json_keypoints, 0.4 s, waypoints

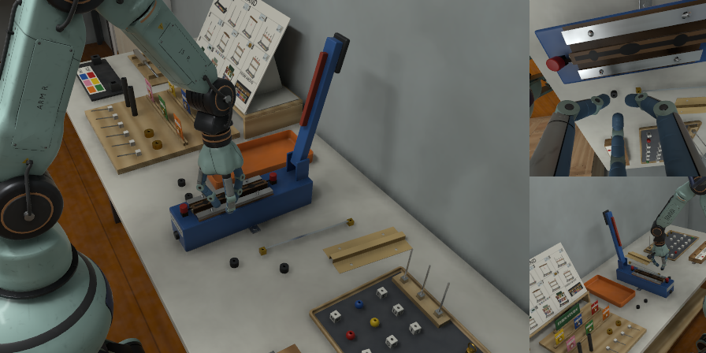R 351 -4 132, 1 -16 -99, 77 -63 10, 26, tips 0 -21 147, 18 10 147, -18 11 147. Base. Camera 13 -769 863, 39 68 -62, 87 -49 0
{"arm": {"points": [350.8, 14.3, 250.9, 333.7, 10.0, 130.0, 369.3, -18.8, 134.8], "thumb": [0.0, -21.4, 146.8], "index": [18.3, 10.2, 146.7], "middle": [-17.8, 10.6, 146.7]}, "base": [0.0, 0.0, 0.000]}

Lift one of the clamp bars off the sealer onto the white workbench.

{"arm": {"points": [373.2, 102.6, 245.1, 369.9, 94.3, 123.3, 377.2, 50.8, 134.6], "thumb": [0.0, -21.9, 146.6], "index": [17.9, 10.0, 146.7], "middle": [-17.9, 10.7, 146.4]}}
